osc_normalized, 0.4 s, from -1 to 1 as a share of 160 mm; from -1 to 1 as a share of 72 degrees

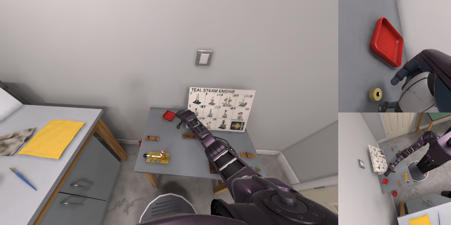R 625 -190 43, 15 -30 -94, 90 43 0, 18, tips 13 19 104, 13 61 106, 5 37 63, -8 34 55, -18 33 50. Base. Camera 129 -15 711, 65 -11 -75, -17 -99 0

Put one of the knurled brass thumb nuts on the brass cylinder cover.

[-0.002, -0.004, -0.079, 0.000, 0.000, 0.000, 0.56, 0.000, 0.000, 0.000, 0.000, 0.000, 0.000, 0.000, 0.000, 0.000, 0.000, 0.000, 0.000, 0.000, 0.000, 0.000, 0.000, 0.000, 0.000]
